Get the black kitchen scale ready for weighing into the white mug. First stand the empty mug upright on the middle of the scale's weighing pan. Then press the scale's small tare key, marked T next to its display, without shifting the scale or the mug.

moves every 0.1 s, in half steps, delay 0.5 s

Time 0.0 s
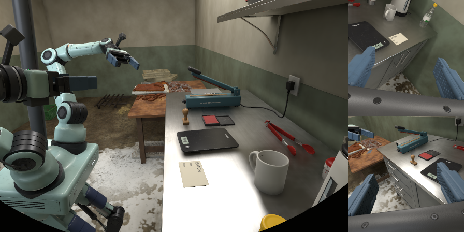C522 R444524376550516585586500449094e345525350 L451529478555531423426475437094e345524527

hold
R500494500e503486510 L500494500e498484486
R502478500e509458527 L502478500e497458461
R504458500e515432542 L504458500e499430443
R506444501500500498500e519418547 L506442501500500498500e502418436
R506436501e521418545 L506436499e505418438
R502442500e519426541 L504442498e504428446
R500450500e520434539 L500452500e506438450
R496466500500500502500e518442536 L496466500e504448452
R496484500e514458532 L494484501500500502500e503464458
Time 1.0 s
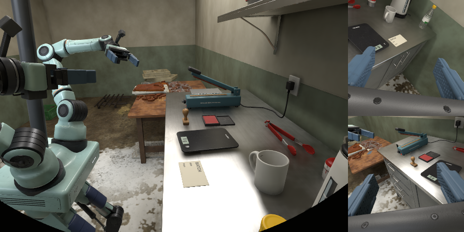C522 R444519376550516585586500449094e346519354 L451524478555531423426475437094e345518522

Re510476521 L496496500e501480472
R498504500
hold
hold
hold
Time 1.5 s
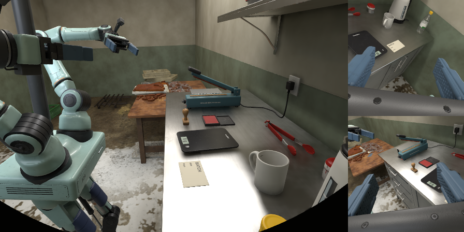C522 R444508376550516585586500449094e350504363 L452513478555531423426476437094e346503510

R539514491502510502500
R569530482503522504500
R598546473505534507500
R614552469505542509500
R625558467505546511500
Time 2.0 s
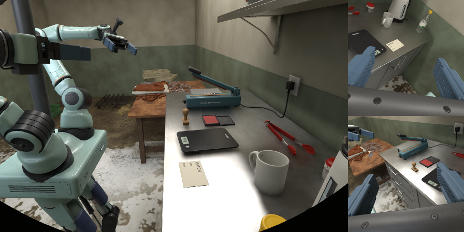C522 R443508376550516585586500449094e351501366 L451513478555531423426476437094e346501506

R629560469505546513500
R626560471504546515500
R624560475504546517500
R622560476504546519500
R619560480504544519500
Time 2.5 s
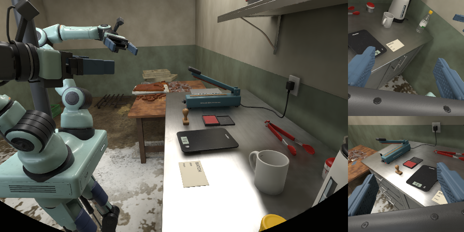C522 R461516372565516574574505433094e357497365 L451513478555531423426475437094e346500506

R617560484504544519500
R614560488504544521500
R612560491503544523500
R609558495501544522500
R607558499501542524500
